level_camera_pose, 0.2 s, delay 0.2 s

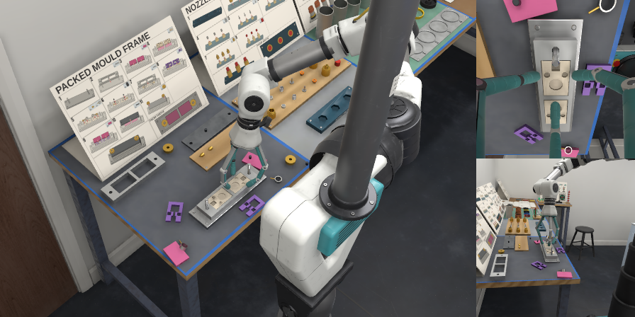R 4 1339 1013, -14 98 -15, 29 -11 -95, 52, tips 0 -32 199, 29 16 199, -27 15 199. Base. Camera 2182, 0 78 63, 100 -1 0
R501835503486598485529489405052t500500500i500500500m500500500 B500500500

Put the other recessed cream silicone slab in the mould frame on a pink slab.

R501832503486598485529489405054t500499500m499501500
